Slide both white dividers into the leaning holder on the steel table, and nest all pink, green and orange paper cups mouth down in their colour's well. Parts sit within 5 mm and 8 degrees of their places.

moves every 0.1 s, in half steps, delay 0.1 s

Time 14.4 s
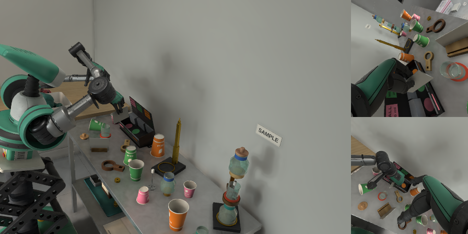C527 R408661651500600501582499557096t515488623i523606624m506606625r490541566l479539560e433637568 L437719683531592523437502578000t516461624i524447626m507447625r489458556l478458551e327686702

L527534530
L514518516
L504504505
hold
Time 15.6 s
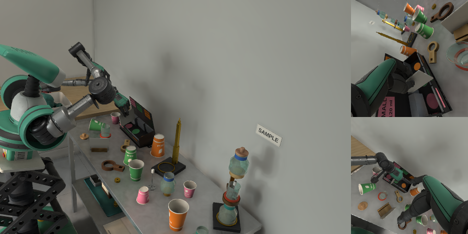C527 R408661651500600501582499557096t515488623i523606624m506606625r490541566l479539560e433637568 L442725689537591520438508578000t516461624i524447626m507447625r489458556l478458551e328690701

L502508510
L502504510
L503502506
L506498505
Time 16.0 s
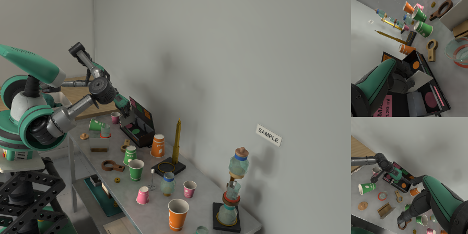C527 R408661651500600501582499557096t515488623i523606624m506606625r490541566l479539560e433637568 L443727691537591520438508578000t516461624i524447626m507447625r489458556l478458551e329691701

L509496509
L515494515500506500500
L518494518500510500500
L510494516498514499500
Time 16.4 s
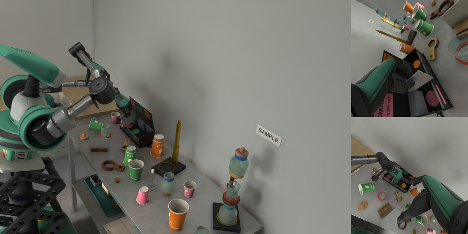C527 R408661651500600501582499557096t515488623i523606624m506606625r490541566l479539560e433637568 L445727693537591519439508579000t516461624i524447626m507447625r489458556l478458551e331691700

L501498512498514499500
L497500505498510499500
hold
hold
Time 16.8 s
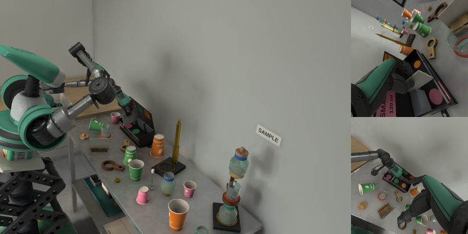C527 R408661651500600501582499557096t515488623i523606624m506606625r490541566l479539560e433637568 L446727696539591515447510584000t516461624i524447626m507447625r489458556l478458551e335692699

hold
L500498500501500498500
L499498502
hold
hold
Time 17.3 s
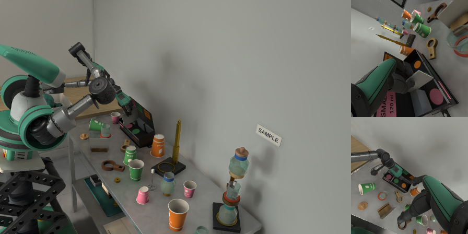C527 R408661651500600501582499557096t515488623i523606624m506606625r490541566l479539560e433637568 L446727696540590515447510584000t516461624i524447626m507447625r489458556l478458551e334692699

L500500500
L500504500
L500506500
L502508501
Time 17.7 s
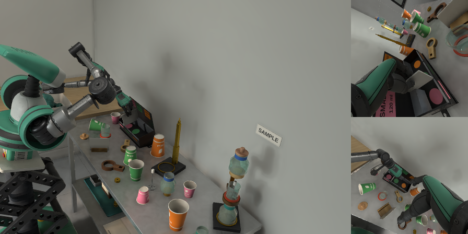C527 R408661651500600501582499557096t515488623i523606624m506606625r490541566l479539560e433637568 L446727696540590515447510584000t516461624i524447626m507447625r489458556l478458551e334692699

L502510501
L502512501
L502510501
L502510501
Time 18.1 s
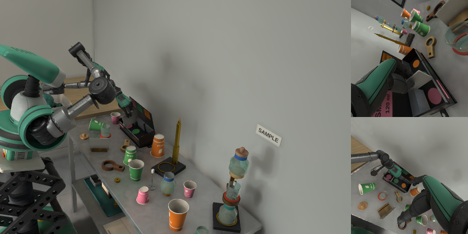C527 R408661651500600501582499557096t515488623i523606624m506606625r490541566l479539560e433637568 L446730696540590515447510584000t516461624i524447626m507447625r489458556l478458551e335693699

L502510501e503496499
L504510502
L504508502
L500512500
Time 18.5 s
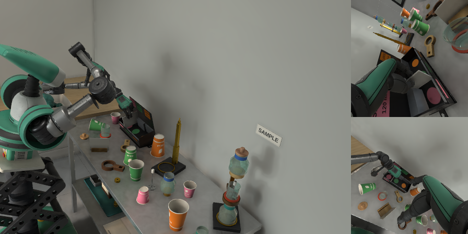C527 R408661651500600501582499557096t515488623i523606624m506606625r490541566l479539560e433636567 L447732697540590515447510584000t516461624i524447626m507447625r489458556l478458551e336693698

L502510501
L501510503t503486495m499508496r500499499
L502510501
L502510501
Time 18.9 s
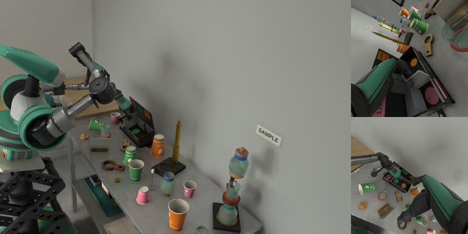C527 R408661651500600501582499557096t515488623i523606624m506606625r490541566l479539560e433636567 L448735697540590515447510584000t516461624i524447626m507447625r490457556l478458551e336694698

L502510501
L502510501
L502510501
L502506501
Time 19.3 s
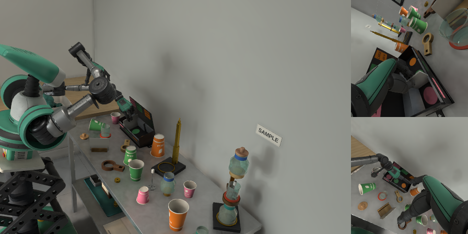C527 R408661651500600501582499557096t515488623i523606624m506606625r490541566l479539560e433636567 L448737697540590515447510584000t517461624i524447626m507447625r490457556l478458551e336695698

hold
hold
L500496500t500487495i498507497m499507496
L500494500t500494498i499503499m499503499
L498494499t500501500i500499500m500499500
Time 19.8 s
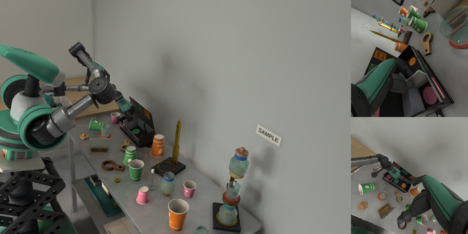C527 R408661651500600501582499557096t515488623i523606624m506606625r490541566l479539560e433636567 L448737697540590515447510584000t517462624i524447625m507447625r490457556l478458551e337696697

L496492498
L495478497t500501500i500498500m500498500
L492464494t500502500i500498500m500498500
L492462494t500504500i500496500m500496500
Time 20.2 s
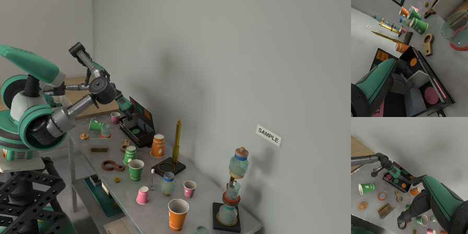C527 R408661651500600501582499557096t515488623i523606624m506606625r490541566l479539560e433636567 L447733697540590515447510584004t517464624i524445626m507445625r490457556l478458551e336694698

L493470496t499506500i500493500m500493500r500502504l501502502
L495482497t499504500r500501504l500501503
Lt499502500m499496500r500502507l501502506
Lt499500500
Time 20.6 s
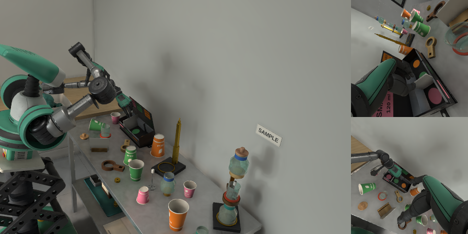C527 R408661651500600501582499557096t515488623i523606624m506606625r490541566l479539560e433636567 L446729696540590515447510584016t516469624i524438626m507438625r490459560l478460555e334693699

Lr500500504l500500503
R502500496 L499494497t499502500i500498500m500498500r500500502l500500502
R518500482501498498500e508492468 L491472491500502500500t500504500i500496500m500496500r500500502
R539502464504498497500e517492441 L481448481501504503500
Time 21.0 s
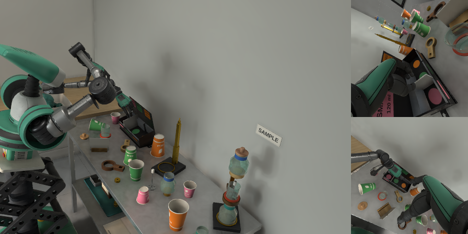C527 R408662650500600501582499558096t515488623i523606624m506606625r490541566l479539560e433636567 L446728696540590515447510584018t515470624i524437626m506437625r490459564l478461558e334693699

R560502445505498496500e529506423 L465442455499510506500t500502500r500500501l501500501
R572504436505496496500 L454452429500516509500r500500501e477476510
R576504431505496496500 L446476413498522512500e478484509
R575504433505496496500 L444494408497524514500e484492505
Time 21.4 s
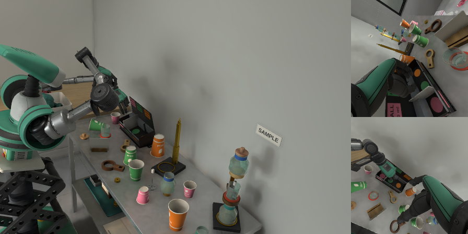C527 R422662639503600504580495559096t515488623i523606624m506606625r490541566l479539560e438638552 L438717685537592512454507589024t515472624i524434626m506434625r490460566l479461559e330688701

R577506434505496496500 L443504405497526514500e492500503
R577504434505494494500 L441504404499526515500e497500501
R576506431504494493500 L441506404498526517500e503500499
R576504431504496493500 L442506403496526516500e508502497
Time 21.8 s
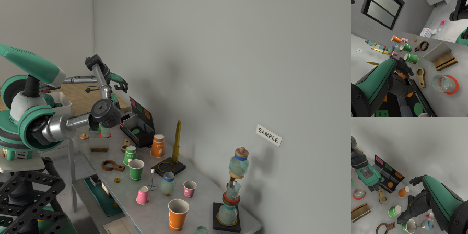C527 R441664623508599509577489563096t515488623i523606624m506606625r490541566l479539560e444648528 L425718662528596504472504596024t515473624i524434626m506434625r490460566l479461559e328687702

R576504431505496496500 L444508403496526516500e513506496
R575506433505496496500 L446516409497524514500e516508495
R577506434505496496500 L457538426498520512500e512514495
R577504434505496494500 L470558449498514508500
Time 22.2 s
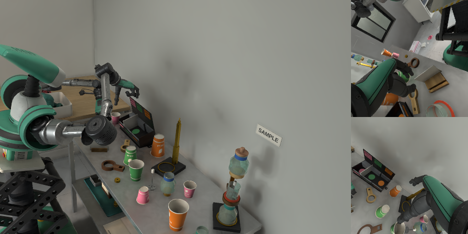C527 R457665609511599512575484564096t515488623i523606624m506606625r490541566l479539560e441657510 L414723643518598498489504599024t515473624i524434626m506434625r490460566l479461559e331689701

R570504439505496496500 L484560474
R559504447505498496500 L494548490499502502500
R545502460502498496500 L498528499
R534502470502498496500
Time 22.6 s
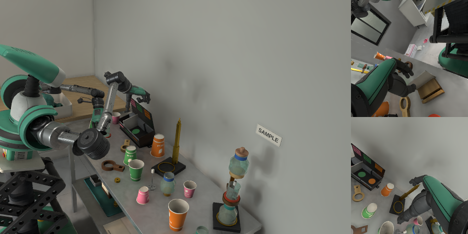C527 R470666599513598516573480565096t515488623i523606624m506606625r490541566l479539560e438663501 L412733639516599497492504600024t515473624i524434626m506434625r490460566l479461559e330693700

R517500484
hold
hold
R499500502
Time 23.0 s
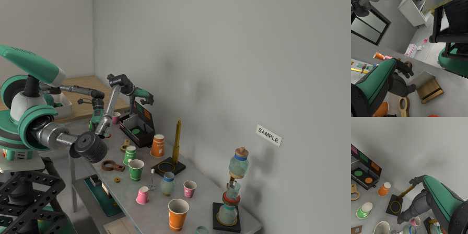C527 R473666596514598516572479566096t515488623i523606624m506606625r490541566l479539560e436665498 L412733639516599497492504600024t515473624i524434626m506434625r490460566l479461559e330693700

R500500500
hold
L497510496500498500500t500495500i500506500m500505500
L495528493500496500500
L495540493500496500500t500495500i500506500m500505500
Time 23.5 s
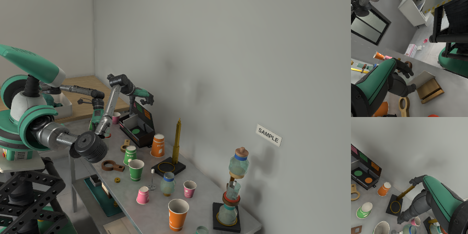C527 R473666596514598516572479566096t515488623i523606624m506606625r490541566l479539560e436665498 L412735639516599497491504599019t515470624i524437626m506436626r490460566l479461559e330694700

L497538496t500496500i500507500m500506500
L498528499t500496500i500506500m500505500
Lt500496500i500507500m500506500
L500502500t500495500i500506499m500506500
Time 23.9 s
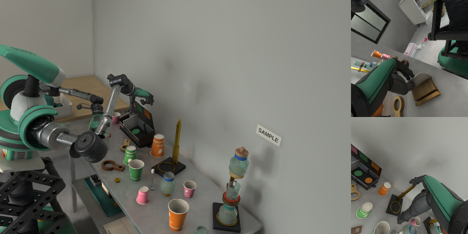C527 R473666596514598516572479566096t515488623i523606624m506606625r490541566l479539560e436665498 L411741638516599498489504599008t515466624i524444626m506442626r490460566l479461559e329697699

Lt500495500m500506500
L500500500t500497499m500501499
Lt500491497i498506498m499502498r500500498l500500499
Lt501486494i497508497m499505496r500500497l500500497
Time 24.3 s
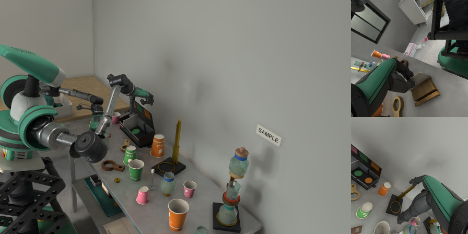C527 R473666596514598516572479566096t515488623i523606624m506606625r490541566l479539560e436665498 L411742638516599498489504599001t515463625i525447626m507447626r490460566l479461559e329697699

Lt501485494i497509496m499506496
Lt502485494i498510496m500507496r500500497l501500497
Lm500507497r500500497
Ll501499498
